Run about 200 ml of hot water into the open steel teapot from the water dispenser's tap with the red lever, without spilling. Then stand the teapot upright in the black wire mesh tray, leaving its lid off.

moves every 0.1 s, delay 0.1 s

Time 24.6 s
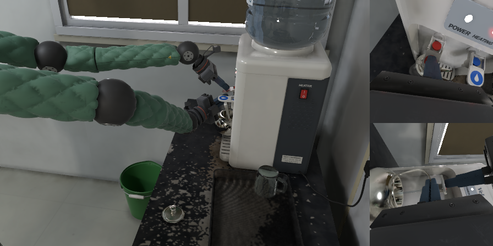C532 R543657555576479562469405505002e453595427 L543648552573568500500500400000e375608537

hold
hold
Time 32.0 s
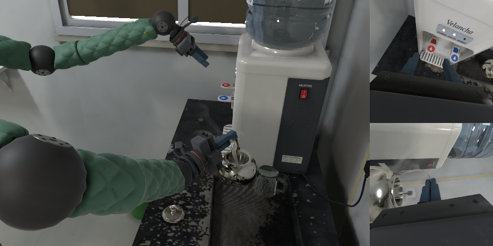C532 R541635449577477559468405505002e451570326 L522620553573568500500500400060e359619557

R527506460e497508496
R521517470
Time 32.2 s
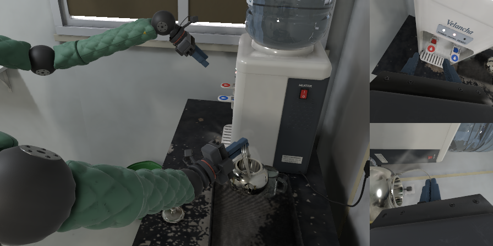C532 R546636442577477559468405505002e449570324 L521620553573568500500500400060e359619557

R514527481
R506533492
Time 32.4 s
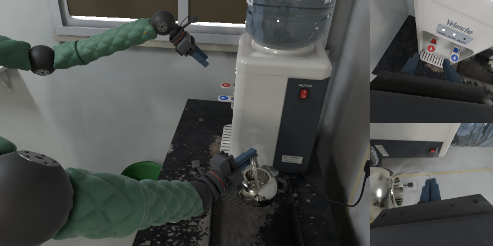C532 R550642436577477560468405505002e449571323 L521620553573568500500501400060e359619557

R500535497
R498533500e510521528
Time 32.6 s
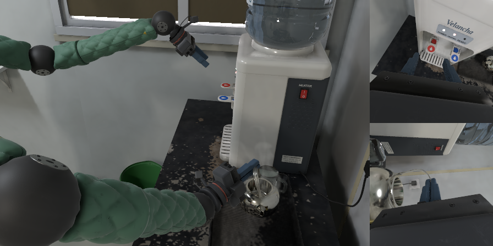C532 R552652435577477559468405506002e450577328 L522620553573568500500500400060e359619557

R498530500e508520526
R498522501e507519524
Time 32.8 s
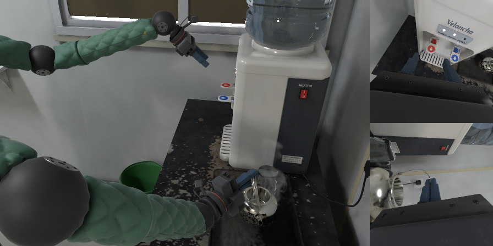C532 R551657434577477559468405506002e451579330 L522620553573568500500500400060e359619557

R498516500e506516521
R499510500
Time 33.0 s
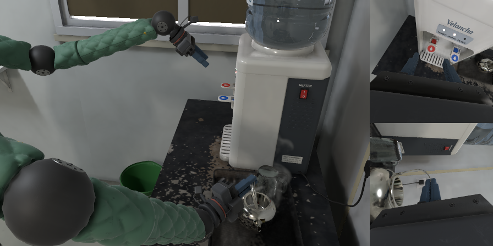C532 R551663434577477559468405506002e452582333 L522620553573568500500500400060e359619557

R498508500 L498498500
R498503501
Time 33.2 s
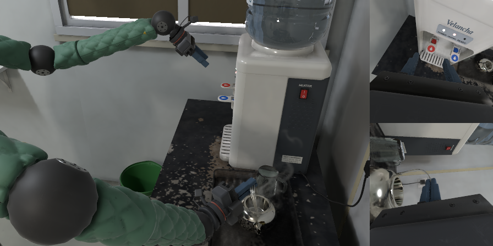C532 R551665434577477559468405506002e452583335 L521620553573568500500500400060e359619557

hold
hold
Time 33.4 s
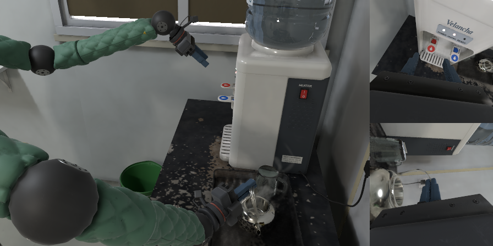C532 R551666434577477559468406506002e452584335 L521620553573568500500500400060e359619557

R499499500500500500526
hold
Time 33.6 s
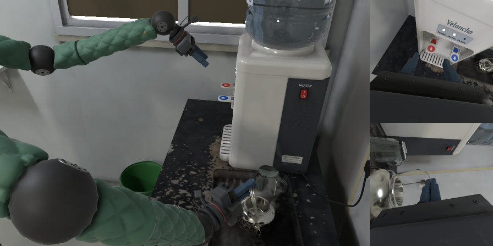C532 R551666434577477559468406506002e452584335 L521620553573568500500500400060e359619557

hold
hold
